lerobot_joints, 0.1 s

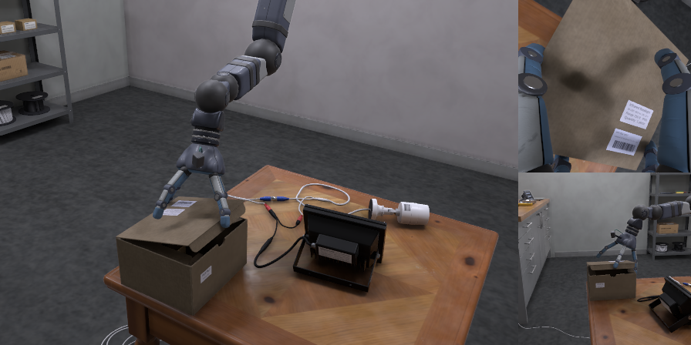R joints -4 18 73 -13 -64 122, 512 76 132, 44 13 -89, -20 -95 -23, 150, tips 0 -96 141, 89 0 145, -1 106 135, -91 0 145. Torso joints 528. Camera 1224 638 678, -78 -45 -44, -52 86 4
{"j1.pos": -3.9, "j2.pos": 18.1, "j3.pos": 73.1, "j4.pos": -13.0, "j5.pos": -64.2, "j6.pos": 121.6, "grip.pos": 100, "thumb_x.pos": 0.0, "thumb_y.pos": -96.4, "thumb_z.pos": 141.0, "index_x.pos": 89.4, "index_y.pos": 0.0, "index_z.pos": 144.9, "middle_x.pos": -1.0, "middle_y.pos": 106.0, "middle_z.pos": 135.3, "ring_x.pos": -90.9, "ring_y.pos": 0.1, "ring_z.pos": 144.8, "t1.pos": 527.8}

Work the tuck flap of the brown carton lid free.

{"j1.pos": 3.4, "j2.pos": 19.9, "j3.pos": 69.8, "j4.pos": -33.0, "j5.pos": -61.5, "j6.pos": 135.9, "grip.pos": 100, "thumb_x.pos": 3.0, "thumb_y.pos": -60.5, "thumb_z.pos": 152.0, "index_x.pos": 89.5, "index_y.pos": 0.0, "index_z.pos": 144.8, "middle_x.pos": -8.0, "middle_y.pos": 34.0, "middle_z.pos": 151.3, "ring_x.pos": -89.6, "ring_y.pos": -0.1, "ring_z.pos": 145.4, "t1.pos": 527.3}
